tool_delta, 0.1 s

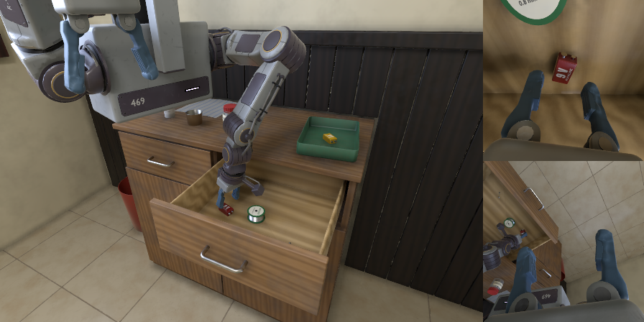R -149 63 327, 0 100 0, -71 0 -71, 72. L -51 492 659, -18 97 19, -73 0 -69, 45. Base. Camera 548, -1 48 88, 100 2 0

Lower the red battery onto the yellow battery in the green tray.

L500500532500501500500 B500500500
